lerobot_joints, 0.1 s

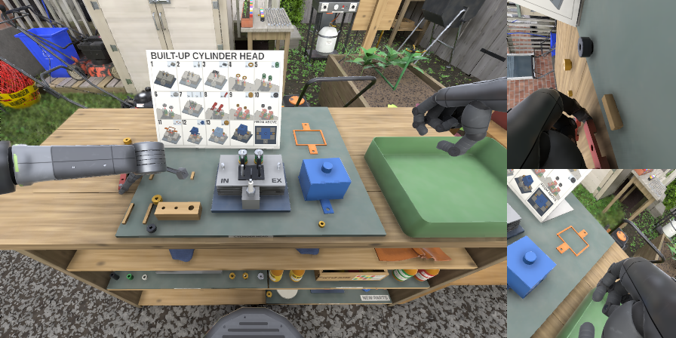R joints 139 81 -108 121 94 -78 27, 369 -328 245, 0 -1 -100, 97 26 0, 16, tips 18 25 106, 17 68 108, 6 43 74, -10 40 66, -22 39 59. L joints 96 47 -118 102 39 -94 66, 475 388 13, -21 68 -71, -96 -29 0, 45, tips 15 -5 126, 15 -87 127, 6 -45 63, -10 -43 56, -22 -42 51. Torso joints 271. Base. Head 0 45. Camera 71 -3 494, 68 0 -73, 0 -100 0
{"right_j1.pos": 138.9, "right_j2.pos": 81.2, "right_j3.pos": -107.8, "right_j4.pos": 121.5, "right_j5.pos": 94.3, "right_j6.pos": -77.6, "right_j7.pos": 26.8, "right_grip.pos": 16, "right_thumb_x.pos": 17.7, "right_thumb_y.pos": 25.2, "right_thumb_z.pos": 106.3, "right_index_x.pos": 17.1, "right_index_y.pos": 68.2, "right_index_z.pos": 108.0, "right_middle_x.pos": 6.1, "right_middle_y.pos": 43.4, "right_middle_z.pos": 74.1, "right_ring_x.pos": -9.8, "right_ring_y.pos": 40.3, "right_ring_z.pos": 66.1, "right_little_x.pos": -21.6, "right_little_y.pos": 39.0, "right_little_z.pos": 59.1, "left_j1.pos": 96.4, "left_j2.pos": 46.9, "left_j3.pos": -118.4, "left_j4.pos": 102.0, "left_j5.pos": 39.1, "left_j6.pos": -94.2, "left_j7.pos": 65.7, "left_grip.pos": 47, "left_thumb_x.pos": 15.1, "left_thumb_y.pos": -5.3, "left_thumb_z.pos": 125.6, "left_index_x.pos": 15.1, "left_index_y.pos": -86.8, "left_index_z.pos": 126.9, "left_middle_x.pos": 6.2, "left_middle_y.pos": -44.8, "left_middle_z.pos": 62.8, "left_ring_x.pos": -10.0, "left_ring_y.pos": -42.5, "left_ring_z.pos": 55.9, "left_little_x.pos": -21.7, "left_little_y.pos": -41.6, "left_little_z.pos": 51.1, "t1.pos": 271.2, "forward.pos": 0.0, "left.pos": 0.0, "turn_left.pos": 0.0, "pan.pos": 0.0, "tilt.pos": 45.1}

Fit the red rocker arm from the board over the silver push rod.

{"right_j1.pos": 138.8, "right_j2.pos": 81.1, "right_j3.pos": -107.9, "right_j4.pos": 121.5, "right_j5.pos": 94.3, "right_j6.pos": -77.5, "right_j7.pos": 26.9, "right_grip.pos": 16, "right_thumb_x.pos": 17.6, "right_thumb_y.pos": 25.1, "right_thumb_z.pos": 106.6, "right_index_x.pos": 17.6, "right_index_y.pos": 68.4, "right_index_z.pos": 108.4, "right_middle_x.pos": 6.1, "right_middle_y.pos": 43.5, "right_middle_z.pos": 74.3, "right_ring_x.pos": -9.8, "right_ring_y.pos": 40.3, "right_ring_z.pos": 65.9, "right_little_x.pos": -21.2, "right_little_y.pos": 38.9, "right_little_z.pos": 58.5, "left_j1.pos": 96.6, "left_j2.pos": 46.6, "left_j3.pos": -119.4, "left_j4.pos": 101.8, "left_j5.pos": 39.2, "left_j6.pos": -93.5, "left_j7.pos": 66.5, "left_grip.pos": 32, "left_thumb_x.pos": 17.4, "left_thumb_y.pos": -17.2, "left_thumb_z.pos": 125.8, "left_index_x.pos": 16.1, "left_index_y.pos": -74.8, "left_index_z.pos": 125.9, "left_middle_x.pos": 6.2, "left_middle_y.pos": -44.9, "left_middle_z.pos": 62.8, "left_ring_x.pos": -10.4, "left_ring_y.pos": -42.0, "left_ring_z.pos": 56.4, "left_little_x.pos": -21.1, "left_little_y.pos": -40.7, "left_little_z.pos": 51.8, "t1.pos": 271.6, "forward.pos": -0.1, "left.pos": -0.1, "turn_left.pos": 0.0, "pan.pos": 0.1, "tilt.pos": 45.1}
